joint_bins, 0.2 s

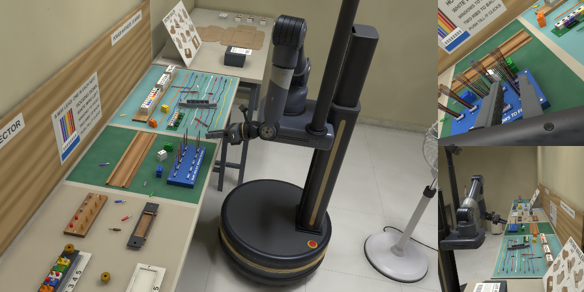R joints -78 54 113 -94 69 3, 338 304 101, 94 -6 -33, -16 -95 -28, 22. Torso joints 516. Base. Camera 165 1489 922, 9 -80 -59, -98 -17 8

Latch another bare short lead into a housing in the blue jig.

137 106 138 152 132 166 52 128 128 128 128
